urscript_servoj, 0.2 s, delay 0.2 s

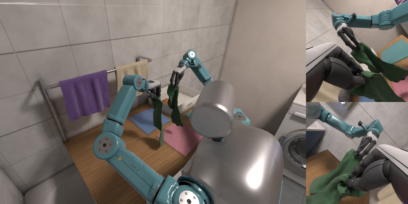R joints 106 51 -42 72 131 -104 -43, 494 -274 366, 0 37 -93, 1 93 37, 0, tips 15 35 125, 21 50 126, 3 51 127. L joints 113 11 -59 80 105 -65 -10, 498 -112 356, 4 -37 -93, -9 92 -37, 0, tips 15 -35 125, 22 -50 126, 4 -48 125. Torso joints 185. Base. Camera 30 456 762, 57 -64 -51, -75 -66 -1
servoj([1.8534, 0.8946, -0.7381, 1.2565, 2.2820, -1.8069, -0.7518]) # right
rq_move(254) # right
set_thumb([0.015, 0.035, 0.125]) # right
set_index([0.021, 0.050, 0.126]) # right
set_middle([0.003, 0.051, 0.127]) # right
servoj([1.9737, 0.1842, -1.0332, 1.3967, 1.8263, -1.1386, -0.1825]) # left
rq_move(255) # left
set_thumb([0.015, -0.035, 0.125]) # left
set_index([0.022, -0.050, 0.126]) # left
set_middle([0.004, -0.048, 0.125]) # left
set_torso([0.185])
set_base([0.000, 0.000, 0.0000])

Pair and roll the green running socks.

rq_move(255) # right
set_thumb([0.016, 0.049, 0.121]) # right
set_index([0.020, 0.041, 0.122]) # right
set_middle([0.004, 0.045, 0.123]) # right
set_thumb([0.016, -0.048, 0.121]) # left
set_index([0.021, -0.042, 0.123]) # left
set_middle([0.005, -0.045, 0.124]) # left
